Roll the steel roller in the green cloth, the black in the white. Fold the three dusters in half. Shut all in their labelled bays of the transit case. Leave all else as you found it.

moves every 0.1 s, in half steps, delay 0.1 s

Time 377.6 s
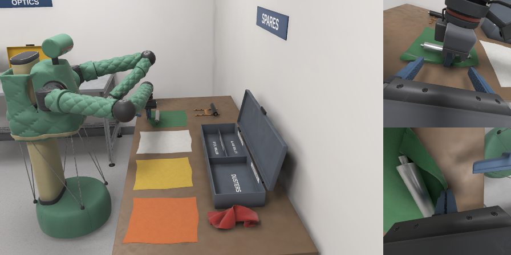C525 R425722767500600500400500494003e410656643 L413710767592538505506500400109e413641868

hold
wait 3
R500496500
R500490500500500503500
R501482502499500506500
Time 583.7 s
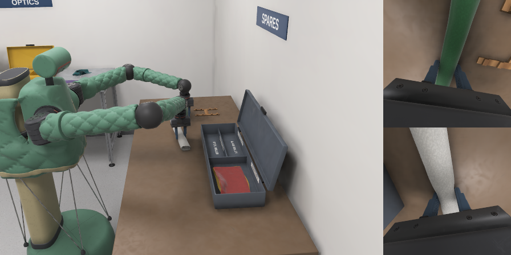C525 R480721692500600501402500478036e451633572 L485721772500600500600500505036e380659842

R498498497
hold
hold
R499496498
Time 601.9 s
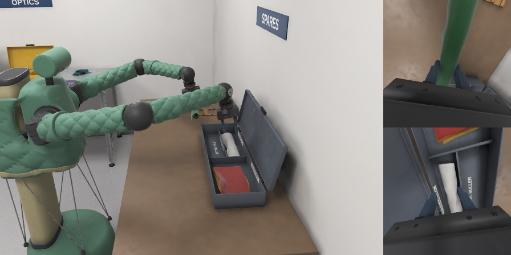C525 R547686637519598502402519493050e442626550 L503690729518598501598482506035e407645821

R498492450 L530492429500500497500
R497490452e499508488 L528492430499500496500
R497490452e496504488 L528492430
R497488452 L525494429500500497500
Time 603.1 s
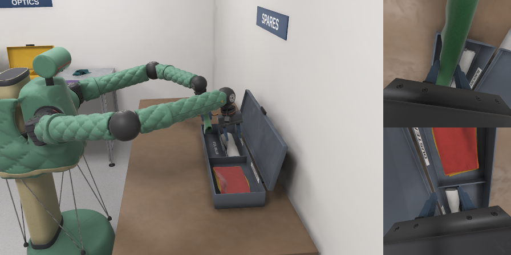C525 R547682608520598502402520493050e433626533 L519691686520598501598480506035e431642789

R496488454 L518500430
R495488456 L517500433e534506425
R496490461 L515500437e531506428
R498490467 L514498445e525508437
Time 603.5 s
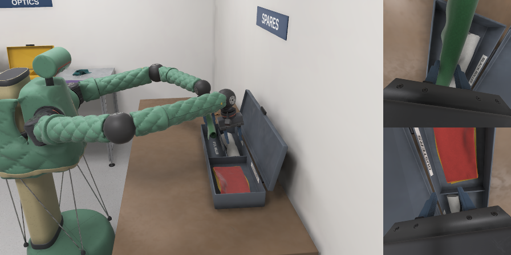C525 R547680598521598502402521493050e429626527 L523692671521598501598479506035e438643775

R498492470 L511498455e521512445
R496492478 L510498466e519514451
R497492482 L507498472e517512455
R497492490 L503496483
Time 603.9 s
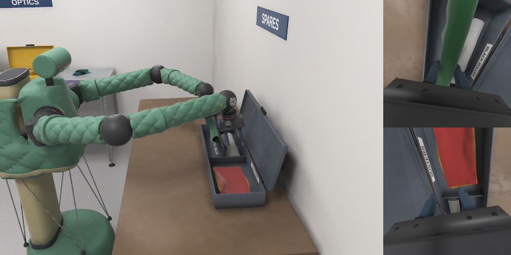C525 R547679592521598502402521493050e427626524 L526693661521598501598479506035e441643766

R498494494 L500494490
hold
hold
hold
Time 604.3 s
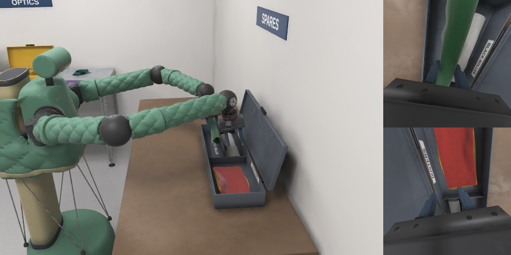C525 R547679590521598502402521493050e426626523 L527693659521598501598479506035e442643763

hold
hold
R496496505 L497496502
L496496505
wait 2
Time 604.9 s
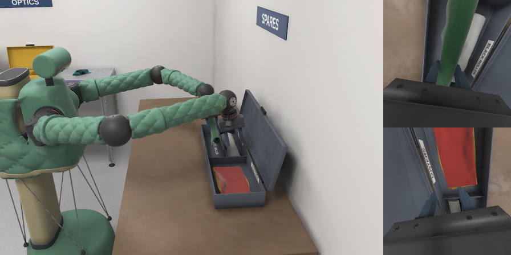C525 R547679591521598502402521493050e426626523 L527693660521598501598479506035e442643763

hold
L500504500
L503520500
L508544501
L512560503
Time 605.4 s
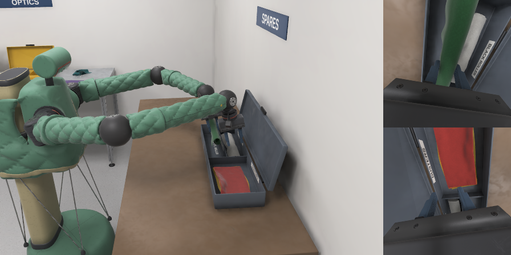C525 R547679591521598502402521493050e426626523 L527695659521598501598479506035e442644763

L511566505e512544479
L507558502500500503500e511538477
L501540502e507532482
L498522501e507524482
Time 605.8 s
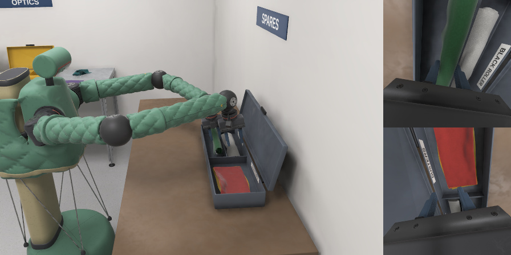C525 R547679591521598502402521493050e426626523 L530710660519598501598481506035e444652762

L492510503500500503500
R497494502 L487502502500500507500
L481502501498500511500
L480502500499500513500
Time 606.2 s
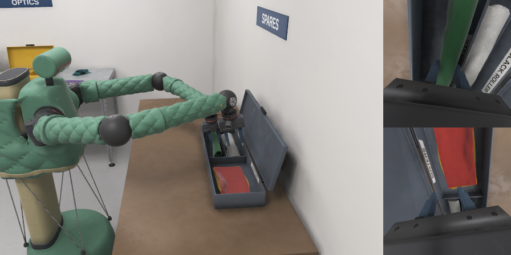C525 R547679591521598502402521493050e426626523 L529713660517599501598483506035e444653762

L478504501499500513500
L480504500499500513500
L484508502498500511500
L491510502
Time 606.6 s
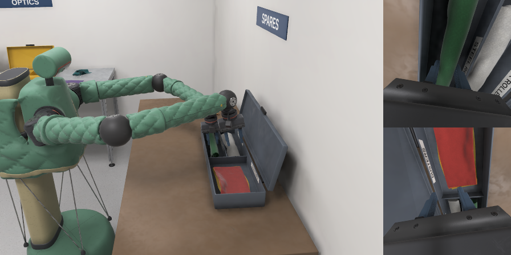C525 R547679591521598502402521493050e426626523 L525715660508600500600492506034e444655761

L496514501500500503500
L496512501500500503500
L496508501500500503500
L498502501
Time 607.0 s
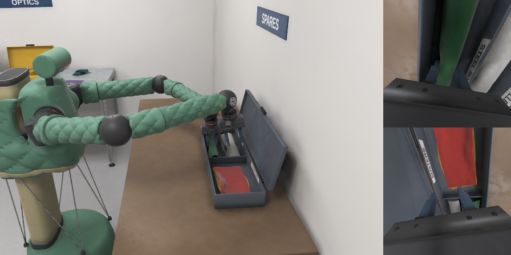C525 R547679591521598502402521493050e426626523 L524719660504600500600496506034e444658761

L498498501
hold
hold
L498496501500500500516
L500498503
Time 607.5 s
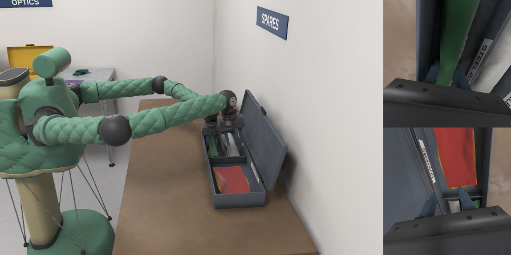C525 R547679591521598502402521493050e426626523 L524720660503600500600497506034e445659760

L501498502
L501498502
L501496502
L501496502
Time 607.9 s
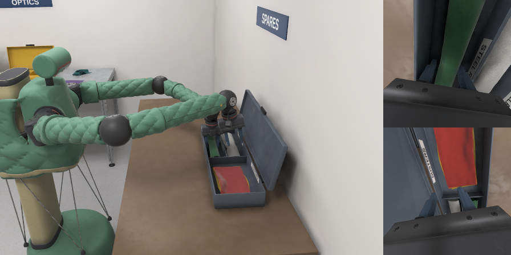C525 R547679591521598502402521493050e426626523 L525720660503600500600497506051e445659760

hold
L498494501
L497486502
L497474502
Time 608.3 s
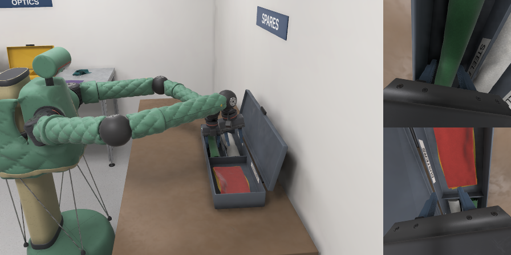C525 R547679591521598502402521493050e426626523 L525720660503600500600497506050e445659760

L498458501e502482486
L498442501e504476482
L504432502e503474480
L508432501500500497506e505478476
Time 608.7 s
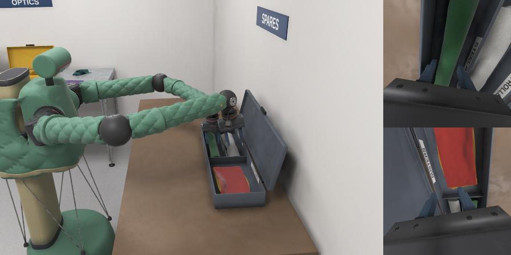C525 R547679591521598502402521493050e426626523 L525712660503600500600497506050e444654760

L521438502
L534440502500500497513
L545448504
L548452504499500496505
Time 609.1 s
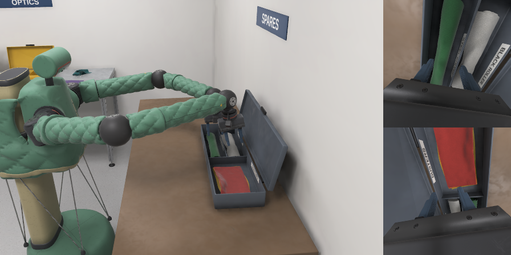C525 R547679591521598502402521493050e426626523 L530699660504600500600496506063e445648757

L545458504
L538462504
L527470503500500497500
L516482501
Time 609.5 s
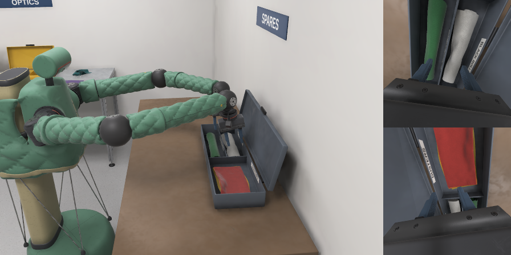C525 R547679591521598502402521493050e426626523 L540691660506600500600494506068e446645750

L507492502
hold
L497496502
hold
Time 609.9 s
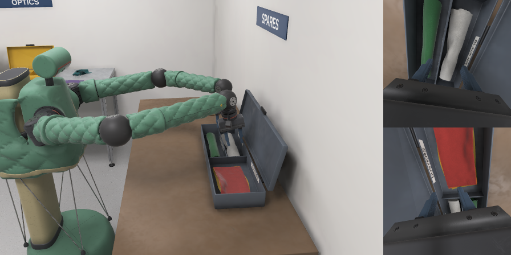C525 R547679591521598502402521493050e426626523 L542689660507600500600493506068e446644748

R497494502 L495496504500500500503
R502488506500500497500 L488494507500500497500e501502494
R505480511 L475488513499500496507
R510468520499500496500 L456478525500500493500
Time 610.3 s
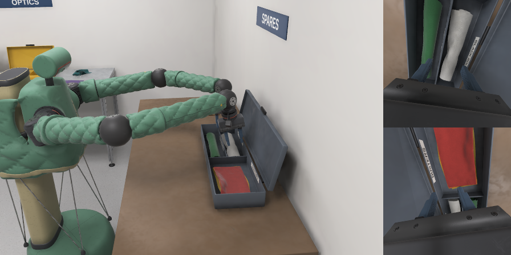C525 R547679591521598502403521493050e426626524 L541689661507600500600493506071e446643749

R514456529499500496500 L442474533501500492504
R518450534501500494500 L431472538500500490500
R520448535500500493500e527488547 L426474542500500490505e478490571
R522448533500500493500e528486549 L424480546500500490500e473492572
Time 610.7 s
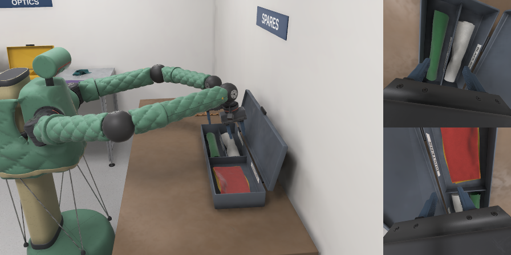C525 R550671596524597502403524493050e428624528 L531684666514599500599486506079e442640763

R520446535500500493500e528486551 L423486544500500490505e472496570
R521448532501502494500 L424496546501500492500
R522448533500500493497 L426500547501500492505
R526450535500500493497 L425504550501500492500
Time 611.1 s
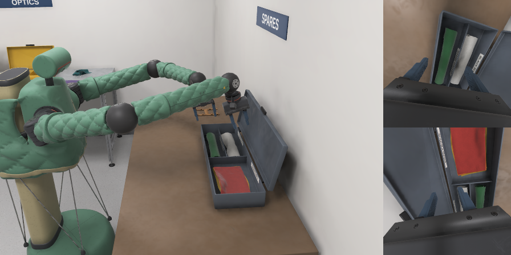C525 R555661603529596502404529493050e431619535 L515682675522598501597478506089e434637781

R529456536500500493500 L427504549500500490505
R536460536501500492500 L427504549498500491500e463510564
R542464536501500492500 L425504550500500493506e460508564
R545472534501500492500 L427504549501500492500e461510558
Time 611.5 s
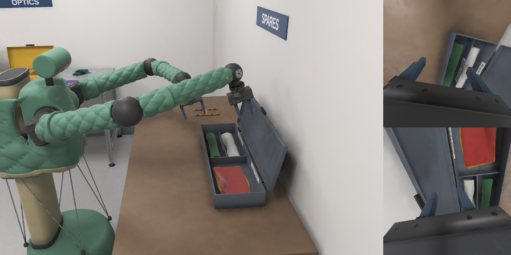C525 R562652610533594503406533493047e435616544 L500683685529596501595471506099e425638797

R548478534500500490500 L427504549501500492503e458510558
R544482530498500491500 L435502543501500492500
R538484524500500493500 L443500537500500493500
R526488515501500494500 L458500524499500496500
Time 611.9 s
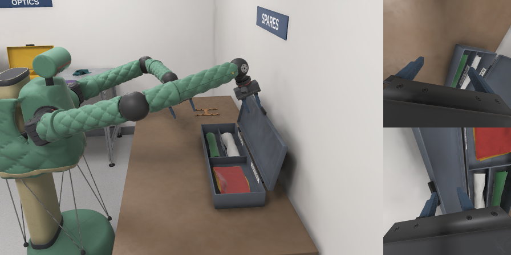C525 R572647617538592503408539493047e440616555 L486685695535594502593465506108e416638810

R516492508 L473500515
R507494502 L486498505
hold
hold
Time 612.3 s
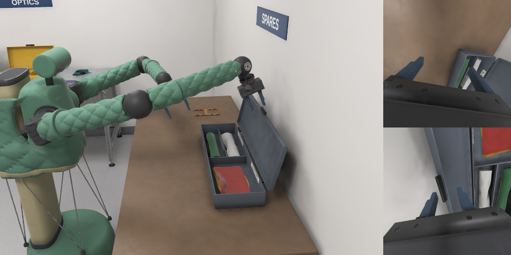C525 R577646619540591503409540493047e442616560 L479685699537593501593463506108e411639815

L499496498502500499500
hold
hold
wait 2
R498498497e508508521 L499498498
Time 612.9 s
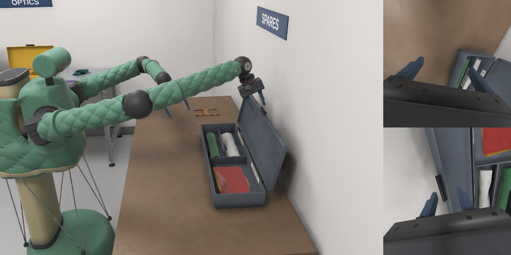C525 R577646620541591503409541493047e442616560 L479685699538593502592462506108e411639815

R496498495 L499498496
hold
hold
hold
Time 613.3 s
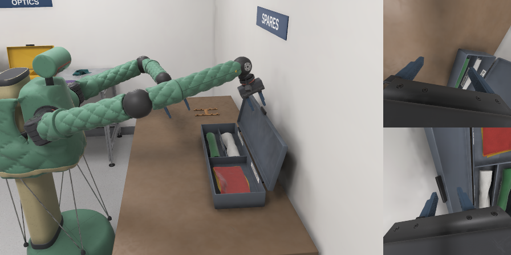C525 R577646619541591503409541493047e442615560 L480685699538593502592462506108e412639814

R500502500
R504508499
R507518500
R512524499
R514526499
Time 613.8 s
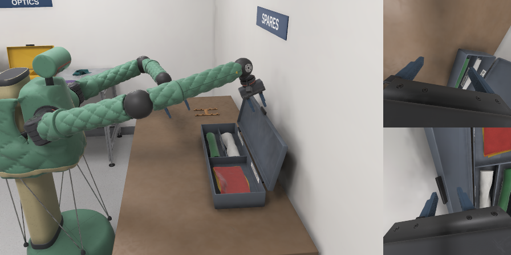C525 R578648619541591503409541493047e443617561 L480685699538593502592462506108e412639814

R514524499
R510518500
R504512499
R502504499
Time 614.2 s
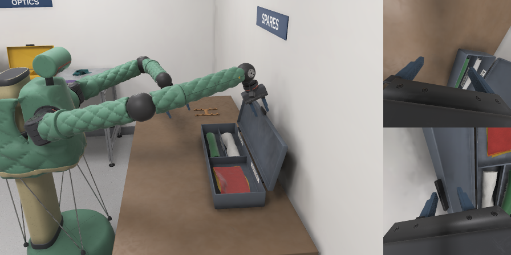C525 R581654619540591503409541493047e444620563 L480685699538593502592462506108e412639814

hold
hold
hold
R492492499499500498491
R484488499499500498487
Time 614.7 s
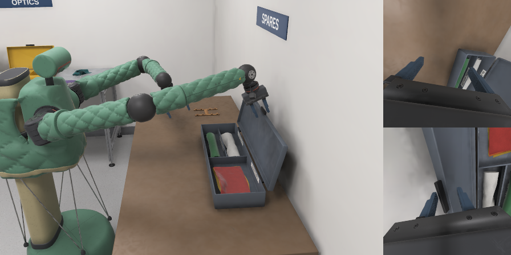C525 R582655619541591503409541493047e445621563 L480685699538593502592462506108e412639814

R476484498
R468486496500500500494e500498497
R465486496e496496491
R463486497502500499495e495498486
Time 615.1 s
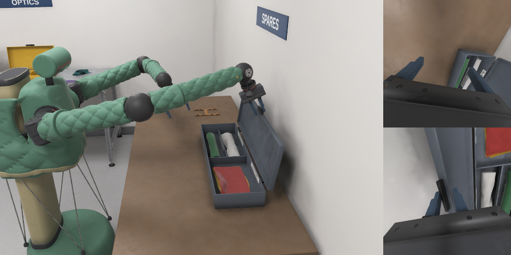C525 R578653619541591503409541493030e443619559 L480685699538593502592462506108e412639814

R459486495
R458488496500500500496
R455488496500500500500
R452488496500500497500
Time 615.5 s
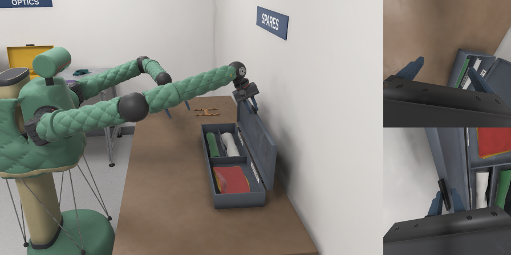C525 R570651619542591503409542494022e439616551 L480685699538593502592462506108e412639814

R448490496
R446494497500500497500e484500472
R456502498500500497500e489502478
R476502498500500497500
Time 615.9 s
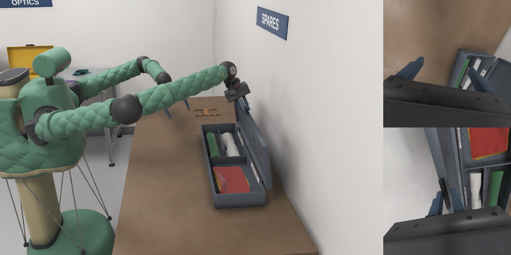C525 R560650618544590503410544494021e433614542 L480685699538593502592462506108e412639814

hold
hold
hold
R488500501
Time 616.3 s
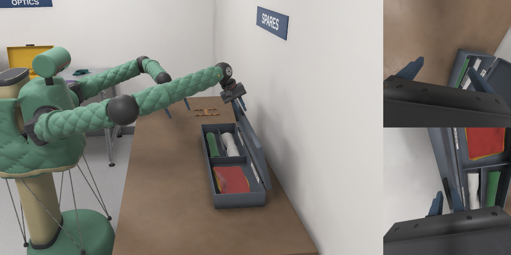C525 R558651618545589503411545494021e432614539 L480685699538593502592462506108e412639814

R478502501500500497500
R467506502501500494500
R457510499500500493500
R449514498499500488500
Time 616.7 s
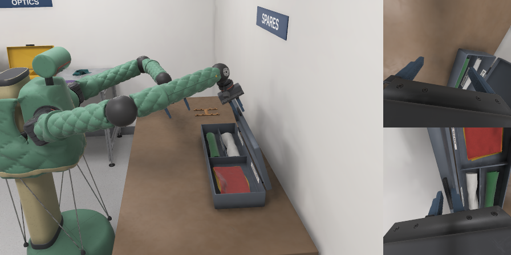C525 R554652618546588503412547494021e430614536 L480685699538593502592462506108e412639814

R445516496501500484500e478510459
R443520497501500482500e472510456
R443524497502500479500e471514454
R443530497502500476500
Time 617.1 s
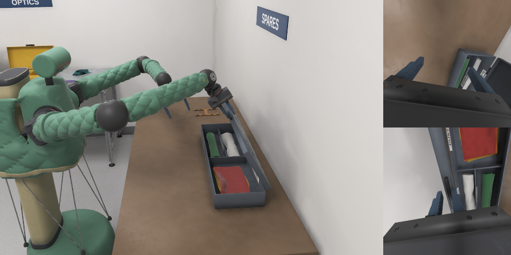C525 R543656617556583503417556494021e423614525 L480685699538593502592462506108e412639814

R446532497503500473500
R448538496501500472500
R450540497501500472500 L498498501
R454542499503500470500
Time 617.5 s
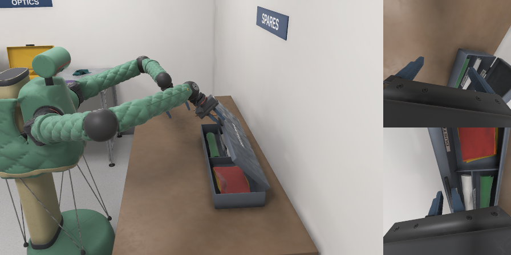C525 R532663616571571504429571495021e416619514 L480685699538593502592462506108e412639814

R457544499503500470500
R460546500502500469500e493544478
R464548499501500472500
R468544501501500474500
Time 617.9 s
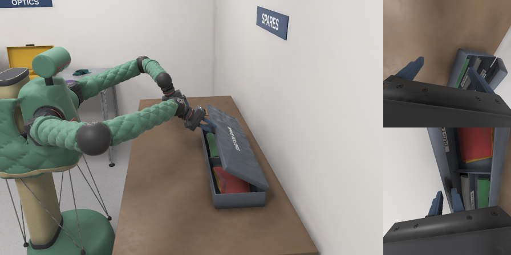C525 R523673616584554505446584497021e411628506 L480685699538593502592462506108e412639814

R470546500501500474500
R476542501501500477500
R480540500500500480500
R483534500503500483500
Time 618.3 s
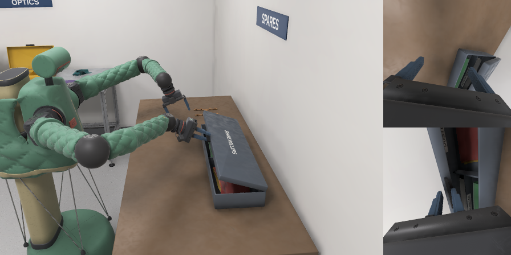C525 R518683615592538505462592498021e410638502 L480685699538593502592462506108e412639814

R486532501502498486500
R488524501500500490500e508526501
R491520502498500491500e512514509
Re510510507
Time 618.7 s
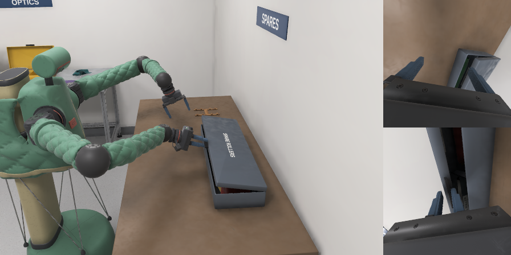C525 R515691615596529506471596498021e410646501 L480685698538593502592462506108e412639814

R497502502
hold
hold
hold
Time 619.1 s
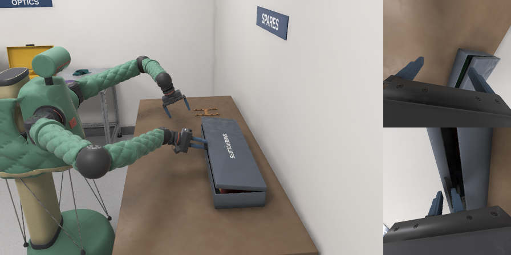C525 R515693615596527506474596498021e410647501 L480685698538593502592462506108e412639814

R497502502500500497500
R496508501501500494500
R494516502501500494500
R494518502501500494500
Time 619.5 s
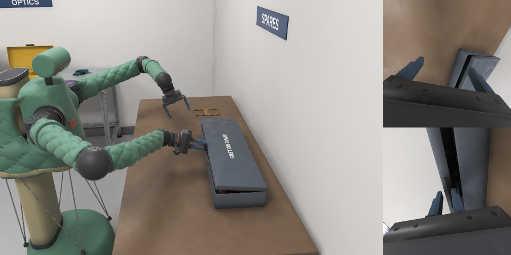C525 R514694615597524506476597499021e411648501 L480685699538593502592462506108e412639814

R494520502501500494500
R496516501499500496500
R496512501499500496500
R496510501
